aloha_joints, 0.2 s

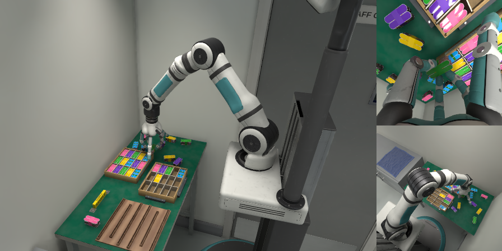R joints 24 38 103 0 39 -17, 551 -216 81, 1 0 -100, 99 -12 1, 28, tips 0 -22 147, 107 -35 134, 13 18 146, -12 17 147, -108 -35 133. Torso joints 684. Base. Camera 144 918 917, 17 -84 -51, -97 -22 4
[0.415, 0.657, 1.796, 0.002, 0.681, -0.292, 0.17, 0.000, -0.022, 0.147, 0.107, -0.035, 0.134, 0.013, 0.018, 0.146, -0.012, 0.017, 0.147, -0.108, -0.035, 0.133, 0.684, 0.000, 0.000, 0.000]

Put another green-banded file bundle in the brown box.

[0.333, 0.595, 1.910, -0.001, 0.631, -0.223, 0.15, 0.000, -0.020, 0.146, 0.111, -0.036, 0.131, 0.013, 0.016, 0.146, -0.012, 0.016, 0.146, -0.109, -0.036, 0.132, 0.684, 0.000, 0.000, 0.000]
